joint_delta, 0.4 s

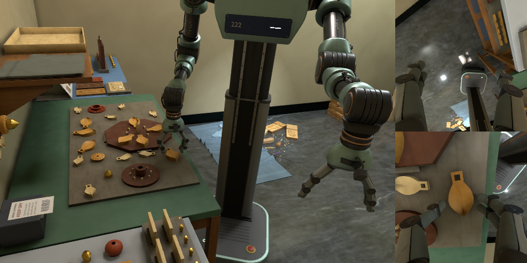R joints -35 9 112 7 -77 -116, 216 -277 51, 0 -1 -100, -50 87 -1, 59, tips 0 -38 145, 12 38 146, -12 37 147. L joints 51 0 47 0 -98 90, 656 237 262, 0 0 -100, 0 -100 0, 126, tips 0 75 145, 12 -74 147, -12 -74 147. Torso joints 873. Base. Camera 1282 5 720, -87 -15 -47, -19 98 5

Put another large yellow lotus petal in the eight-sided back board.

R504501489502507499502t500499500i500500500m500501500 L500500499500500500500 B500500500
